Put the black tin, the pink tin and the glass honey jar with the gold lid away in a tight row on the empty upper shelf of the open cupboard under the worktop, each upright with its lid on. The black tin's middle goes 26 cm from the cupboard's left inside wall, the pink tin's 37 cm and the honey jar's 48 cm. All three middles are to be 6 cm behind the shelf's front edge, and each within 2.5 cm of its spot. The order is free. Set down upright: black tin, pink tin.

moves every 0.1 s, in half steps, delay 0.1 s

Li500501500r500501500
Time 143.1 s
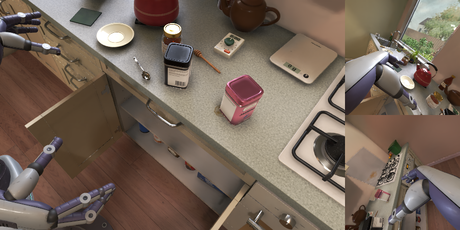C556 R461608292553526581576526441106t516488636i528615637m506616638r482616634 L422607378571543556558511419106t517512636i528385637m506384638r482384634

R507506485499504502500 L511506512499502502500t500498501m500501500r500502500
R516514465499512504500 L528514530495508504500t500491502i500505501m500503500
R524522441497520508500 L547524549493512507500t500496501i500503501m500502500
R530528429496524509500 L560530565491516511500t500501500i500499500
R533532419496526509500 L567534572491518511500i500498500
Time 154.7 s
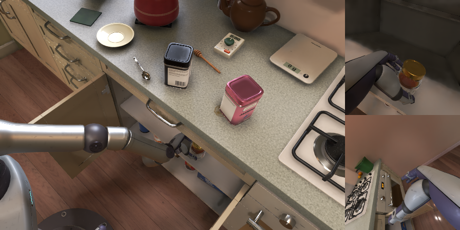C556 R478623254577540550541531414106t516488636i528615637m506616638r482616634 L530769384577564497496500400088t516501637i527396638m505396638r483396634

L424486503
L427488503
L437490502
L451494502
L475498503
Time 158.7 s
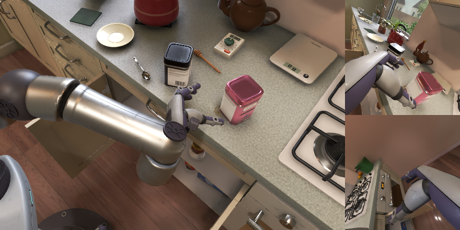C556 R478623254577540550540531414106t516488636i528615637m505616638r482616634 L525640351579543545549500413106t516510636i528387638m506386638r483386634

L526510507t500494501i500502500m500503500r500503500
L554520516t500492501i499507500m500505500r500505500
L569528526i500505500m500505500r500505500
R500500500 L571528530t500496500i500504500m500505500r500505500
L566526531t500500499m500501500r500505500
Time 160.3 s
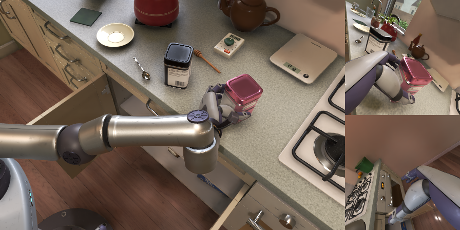C556 R478623254577540550541531414106t516488636i528615637m506616638r482616634 L548649361579542545549500413085t516499637i527397638m505397638r484397634

Lt500496500i500505500m500505500r500505500
Lt500495500i500505500m500505500r500505500
Li500505500m500505500r500505500
Lt500499500i500501500m500501500r500505500
Lt500489500i500506500m500502499
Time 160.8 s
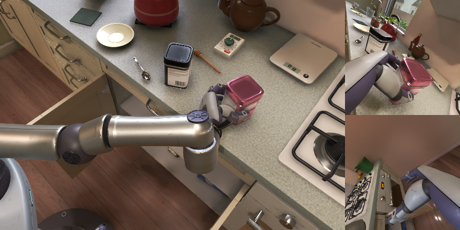C556 R478623254577540550541531414106t516488636i528615637m505616638r482616634 L548649361579542545549500413076t516495637i527403638m505403638r484404634

Lt501478499i499511500m500505499
Lt502471498i499515500m500508499r500504500
Lt502473498i499515500
Lt502472497i499518499m500510499r500505500
L498498499
L491484499
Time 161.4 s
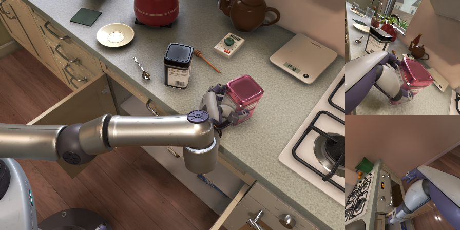C556 R478623254577540550541531414106t516488636i528615637m505616638r482616634 L548649361579542545549500413073t517493637i527404638m506404638r484407634

L484466499
L477452499
L476454496
L482468498
hold
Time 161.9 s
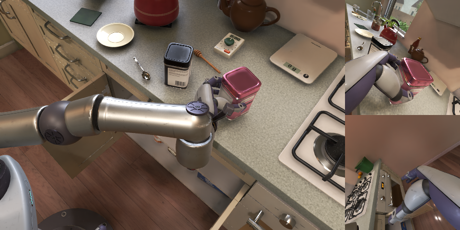C556 R478623254577539550541531414106t516488636i528615637m506616638r482616634 L543639360579542545549500413073t517494637i527404638m506404638r484407634

hold
hold
L485496490500498500500
L465494477498496499500
L442492467
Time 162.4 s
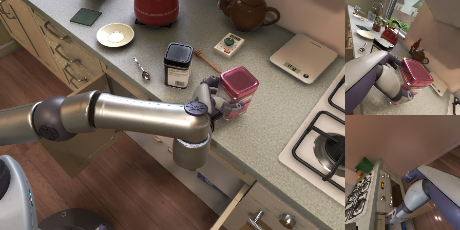C556 R478623254577540550541531414106t516488636i528615637m505616638r482616634 L541639359578542546550500414073t517494637i527404638m506404638r484407634

L427496462500496500500
L413496458
L405502455499496502500
L400508456
L400518459
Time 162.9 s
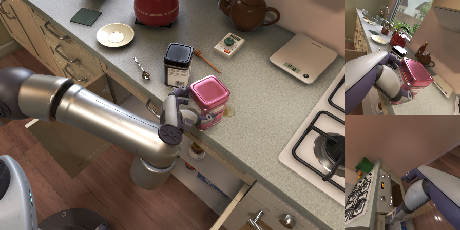C556 R478623254577540551541531414106t516488636i528615637m506616638r482616634 L519638348577542547552500415073t517494637i527404638m506404638r484407634

L403532466
L410550470
L424570481499496502500
L436586489
L449598498499496502500
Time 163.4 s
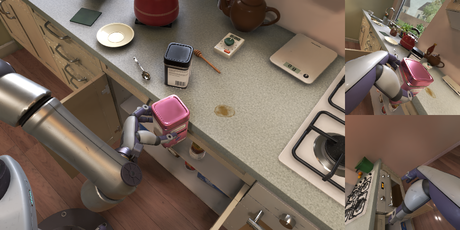C556 R478623254577540551541531414106t516488636i528615637m506616638r482616634 L495651341577542548553500415073t517493637i527404638m506404638r484407634

L459602504
L466606511499496502500
L472604513
L479608517
L482606520500498500500
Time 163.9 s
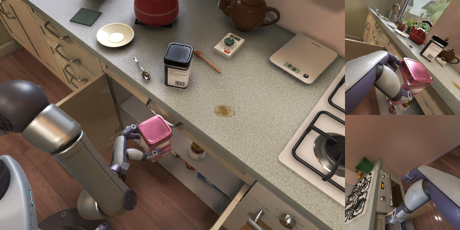C556 R478623254577539550541531414106t516488636i528615637m505616638r482616634 L485682343576542550555500417073t517493637i527404638m505404638r484407634

L485604526
L489606528
L492604531499498502500
L497600534
L500598540
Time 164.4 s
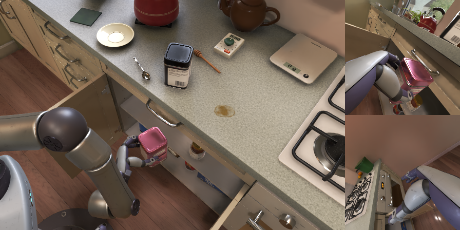C556 R478623254577540550540531414106t516488636i528615637m506616638r482616634 L482711351575542551556500417073t517493637i527404638m506404638r484407634

L503600543t501472497i499517499
L507598548500502500500
L511596550
L513592554500502500500
L517588554
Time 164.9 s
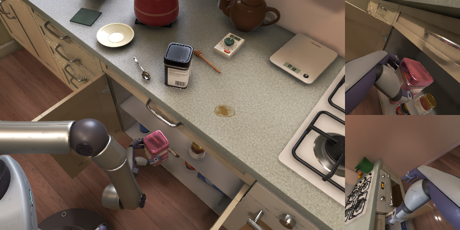C556 R478623254577539550541531414106t516488636i528615637m506616638r482616634 L485737364575542550556500417073t516494637i527404638m505404638r484407634

L525586561500502500500
L531578566
L542562571
L553544573499502502500
L560528570
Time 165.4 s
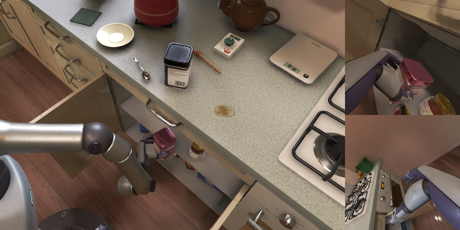C556 R478623254577539550541531414106t516488636i528615637m505616638r482616634 L493756381576542550555500417073t516494637i527404638m505404638r484407634

L558518564500502500500
L554512557
L547512549
L539514539
L529518529
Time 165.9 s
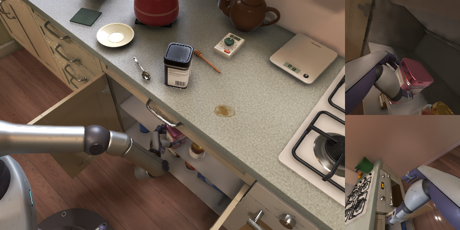C556 R478623254577540550541531414106t516488636i528615637m506616638r482616634 L507762397576542549555500416073t516494637i527404638m505404638r484407634

L518520516
L508518505
hold
L501508498
hold
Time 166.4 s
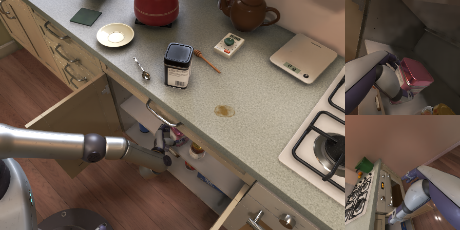C556 R478623254577539550541531414106t516488636i528615637m506616638r482616634 L510765400576542550554501416073t517494637i527404638m505404638r484407634

L499508497
Lt500478499i499512500m500507500r500503500
Lt500493500i500504500m500502500r500501500
Lt500501500i500499500m500499500r500499500
Lt500501500i500499500m500499500r500498500
Lt499501500i500498500m500498500r500498500
Lt499502500i500498500m500497500r500497500
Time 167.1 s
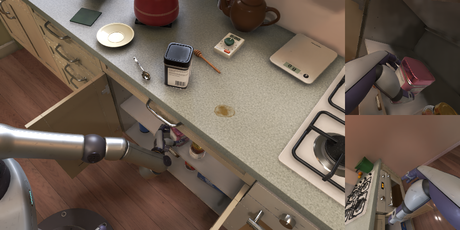C556 R478623254577540550541531414106t516488636i528615637m505616638r482616634 L510766400576542549554500416077t518496637i527402638m505403638r484406634

Lt499505500i500495500m500495500r499493500
Lt499508500i501493500m500492500r499489500
Lt499505500m500494500
hold
L497500498
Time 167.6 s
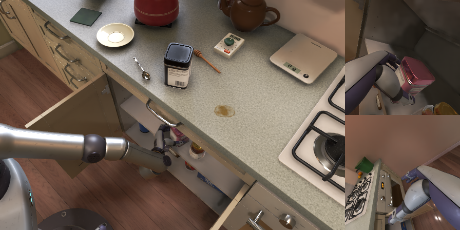C556 R478623254577540550540531414106t516488636i528615637m506616638r482616634 L510766400576542549554500416093t516503637i527395638m506394638r483394634

L483498489
L468494479
L453488469
L441486462
L438486460
